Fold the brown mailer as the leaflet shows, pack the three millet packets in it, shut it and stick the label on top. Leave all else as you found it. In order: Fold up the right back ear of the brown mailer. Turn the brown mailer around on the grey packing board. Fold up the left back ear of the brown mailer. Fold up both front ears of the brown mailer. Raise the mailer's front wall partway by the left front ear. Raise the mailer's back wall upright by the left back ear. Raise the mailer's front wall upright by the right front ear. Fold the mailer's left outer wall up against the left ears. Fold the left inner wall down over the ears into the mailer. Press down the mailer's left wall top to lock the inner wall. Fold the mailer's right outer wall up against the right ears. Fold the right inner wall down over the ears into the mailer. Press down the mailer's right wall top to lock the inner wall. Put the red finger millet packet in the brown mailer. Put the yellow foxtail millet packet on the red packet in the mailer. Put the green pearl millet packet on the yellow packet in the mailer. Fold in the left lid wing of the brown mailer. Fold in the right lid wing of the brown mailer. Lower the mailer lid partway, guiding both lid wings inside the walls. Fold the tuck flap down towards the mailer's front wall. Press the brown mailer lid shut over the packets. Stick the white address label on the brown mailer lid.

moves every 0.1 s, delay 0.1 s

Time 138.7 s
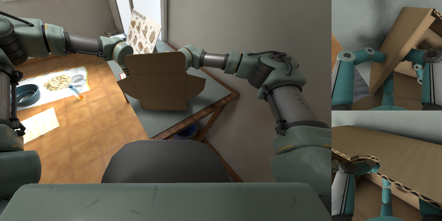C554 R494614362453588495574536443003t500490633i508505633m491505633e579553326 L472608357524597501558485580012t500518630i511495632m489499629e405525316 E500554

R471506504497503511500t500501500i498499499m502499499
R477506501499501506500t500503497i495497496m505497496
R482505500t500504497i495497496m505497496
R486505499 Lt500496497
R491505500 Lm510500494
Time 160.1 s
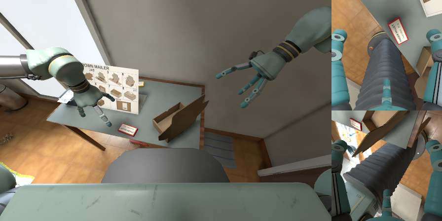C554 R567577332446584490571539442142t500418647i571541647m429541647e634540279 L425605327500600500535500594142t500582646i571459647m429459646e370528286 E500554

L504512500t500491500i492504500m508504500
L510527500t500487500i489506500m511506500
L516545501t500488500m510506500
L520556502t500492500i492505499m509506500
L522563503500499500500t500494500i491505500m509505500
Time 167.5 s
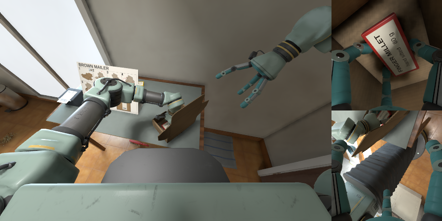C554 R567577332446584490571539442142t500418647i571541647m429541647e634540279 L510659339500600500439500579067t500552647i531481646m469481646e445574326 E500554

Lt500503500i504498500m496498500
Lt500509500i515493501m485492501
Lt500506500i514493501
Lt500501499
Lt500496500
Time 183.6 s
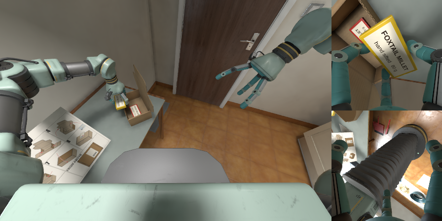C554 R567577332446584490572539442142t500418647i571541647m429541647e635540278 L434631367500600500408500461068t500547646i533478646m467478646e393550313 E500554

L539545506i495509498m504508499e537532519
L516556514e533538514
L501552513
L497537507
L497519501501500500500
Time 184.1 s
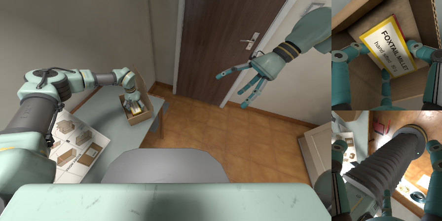C554 R567577332446584490571539442142t500418647i571541647m429541647e634540278 L450650369500600499411500454068t500547646i532478646m467478646e406562320 E500554

Lt500491499i498505499m502505499
Lt500497500i500502500m501502500
Lt500501500i501500500m499500500
Lt500502500i502499500m498499500
Lt500503500i503498500m496498500
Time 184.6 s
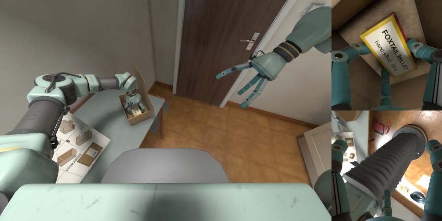C554 R567577332446584490571539442142t500418647i571541647m429541647e634540278 L449655370500600500411500454068t500548647i531478645m468478646e408566320 E500554

Lt500503500i504498500m495498500
Lt500509500i513495501m487495501
Lt500506500i513496501
Lt500501500m491497501
Lt500498500i505499500
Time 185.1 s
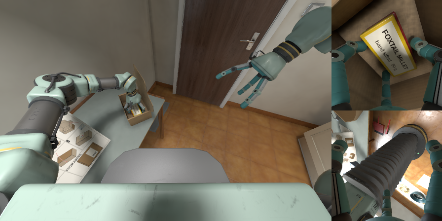C554 R567577332446584490571539442142t500418647i571541647m429541647e634540278 L449655370500600500411500454089t500557647i542473646m457473647e408566320 E500554

Lm498500500
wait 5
L498499499
hold
hold
L499499498
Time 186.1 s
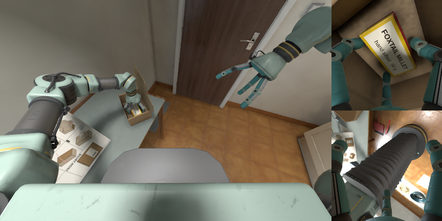C554 R567577332446584490571539442142t500418647i571541647m429541647e634540278 L449655370500600500411500454093t500555647i547473646m453472647e408566320 E500554

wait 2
L499484495
L498467492t500504500i504498500m496498500
L489449491t500505500i505498500
L477441491500502500500
L457448496500504500500
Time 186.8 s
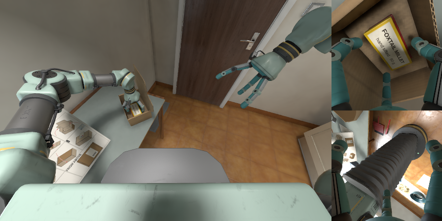C554 R567577332446584490571539442142t500418647i571541647m429541647e634540278 L448647368500600501411500454099t500558647i549471647m450471647e404560319 E500554

L440460501499505500500i501499500
L428473505499506500500
L424479506499507500500
L423484503500508500500
L423486499500508500500
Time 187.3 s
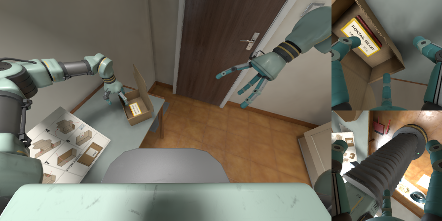C554 R567577332446584490571539442142t500418647i571541647m429541647e635540279 L424630369500600500408500460103t500560647i551470647m449470647e389549311 E500554

L422490492500509500500
L423492487500510500500
L423494484500510500500
L424495483500510501500
L424495481500511501500
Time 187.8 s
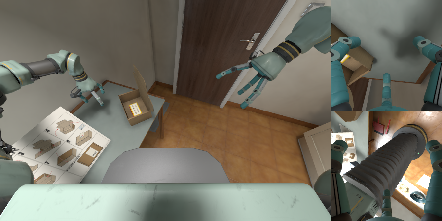C554 R567577332446584490572539442142t500418647i571541647m429541647e635540279 L391626367501600500404501473103t500560647i551470647m449470647e377548299 E500554

L426496477500511501500
L430496467500512500500e481498472
L437496457500512500500
L446497445501513500500
L455498437500514501500
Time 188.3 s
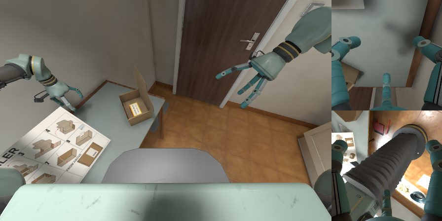C554 R567577332446584490572539442142t500418647i571541647m429541647e635540278 L360625355501600500401501489103t500560647i551470647m449470647e368547287 E500554

L460499432500514501500
L464498430500513500500
L464499430500513500500
L465499430500513500500
L465500430500513500500
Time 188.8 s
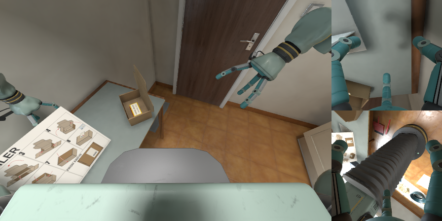C554 R567577332446584490572539442142t500418647i571541647m429541647e635540279 L342625328500600501400500509103t500560647i551470647m449470647e356549260 E500554

L467501429499513500500
L469503428499513500500
L471504427499513500500e503518442
L472506426500512500500
L473507427500512500500
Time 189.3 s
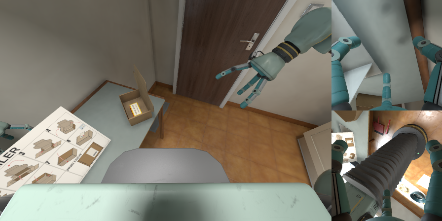C554 R567577333447584490572539442142t500418647i571541647m429541647e635540279 L327626298500600500404500529103t500560647i551470647m449470647e354556233 E500554

L474507427500512500500
L474507426500512501500e511507455
L474507426500512501500e511505460
L475508426500512501500e512505463
L479510426500513500500e513502465
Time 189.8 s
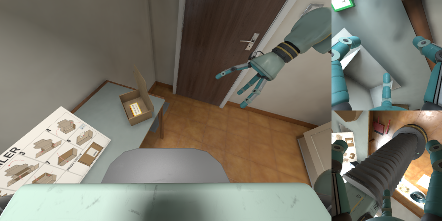C554 R567577333447584490572539442142t500418647i571541647m429541647e635540280 L315630266500600500411500545103t500560647i551470647m449470647e358560212 E500554

L484513425500513500500e515503465
L493517425500513500500e518505463
L501520428500512501500e520507462
L507520439499510501500e519508467
L508516455499507500500
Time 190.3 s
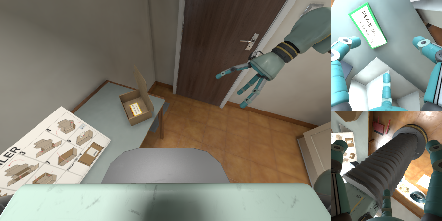C554 R567577333447584490572539442142t500418647i571541647m429541647e635540280 L309635238500600501420500560103t500560647i551470647m449470647e365562196 E500554

L506509474500504500500
L503503488500502500500
hold
hold
hold
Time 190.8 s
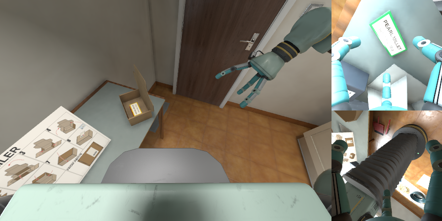C554 R567577333447584490572539442142t500418647i571541647m429541647e635540280 L311641223500600500425500566103t500560647i551470647m449470647e369564189 E500554

L501499499
hold
hold
L502499500
hold
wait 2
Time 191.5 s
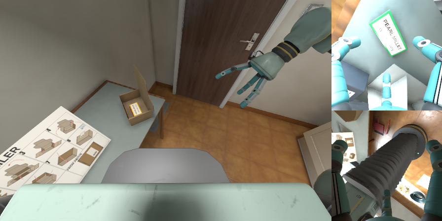C554 R567577333447584490572539442142t500418647i571541647m429541647e635540280 L311641224500600500425500566103t500560647i551470647m449470647e369564189 E500554

L501506498
L501514498
L501525498
L500531498
L500535498e500523509
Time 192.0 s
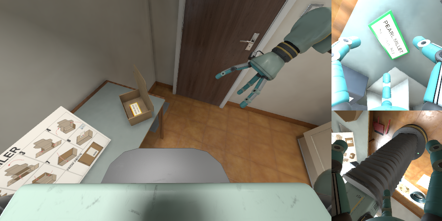C554 R567577333447584490572539442142t500418647i571541647m429541647e635540280 L311647223500600500425500566103t500560647i551470647m449470647e369566190 E500554

L500535498e502525509
L501530499
L501522499t500495500i496502500m503502500
L501512499t500487500i490506500m510506500
Li490506500
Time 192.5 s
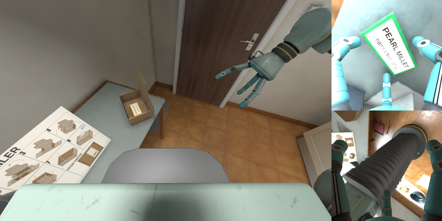C554 R567577333447584490572539442142t500418647i571541647m429541647e635540280 L311660223500600500425500566099t500557647i550471647m450471647e370575193 E500554

Li490506500m510506500
Lt500508500i490506500m510506500
Li491505500m510506500
Lt500496499i497502499m503502499
Lt500487499i495503499m506503499
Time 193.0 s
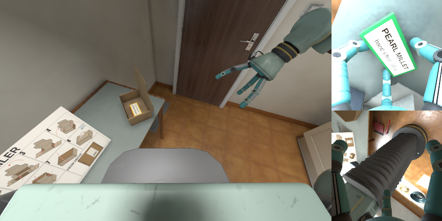C554 R567577333446584490572539442142t500418647i571541647m429541647e634540280 L311661223500600500425500566080t500556647i537479647m461477647e369576194 E500554

Lt500484498i493504498m508505498
Lt500488499i492505499m509506499
L500498499t500488499i490507498m511507498
L500491499i491508498
L500481499m507507498
